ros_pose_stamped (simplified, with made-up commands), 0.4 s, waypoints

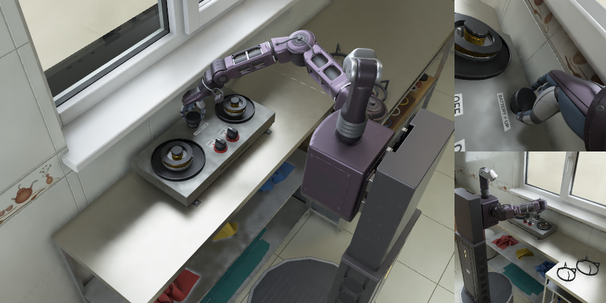R 610 -63 102, -1 1 -100, 76 65 0, 30, tips 13 10 104, 13 68 105, 6 38 53, -9 35 47, -18 35 43. Base. Camera -209 808 1232, 41 -53 -74, -79 -61 0
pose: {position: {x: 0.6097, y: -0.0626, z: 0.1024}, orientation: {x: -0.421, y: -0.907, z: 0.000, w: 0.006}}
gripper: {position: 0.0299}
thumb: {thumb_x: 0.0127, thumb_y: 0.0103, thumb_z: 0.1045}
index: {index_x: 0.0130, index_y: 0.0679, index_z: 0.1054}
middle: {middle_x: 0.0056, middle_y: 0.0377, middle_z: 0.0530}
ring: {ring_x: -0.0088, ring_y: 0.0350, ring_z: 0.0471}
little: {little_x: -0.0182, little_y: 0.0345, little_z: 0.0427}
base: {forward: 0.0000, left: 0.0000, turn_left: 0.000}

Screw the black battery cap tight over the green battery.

pose: {position: {x: 0.6126, y: -0.0632, z: 0.0991}, orientation: {x: -0.421, y: -0.907, z: -0.001, w: 0.002}}
gripper: {position: 0.0145}
thumb: {thumb_x: 0.0137, thumb_y: 0.0334, thumb_z: 0.1005}
index: {index_x: 0.0148, index_y: 0.0443, index_z: 0.1005}
middle: {middle_x: 0.0058, middle_y: 0.0372, middle_z: 0.0537}
ring: {ring_x: -0.0090, ring_y: 0.0352, ring_z: 0.0470}
little: {little_x: -0.0179, little_y: 0.0345, little_z: 0.0426}
base: {forward: -0.0002, left: 0.0002, turn_left: 0.000}
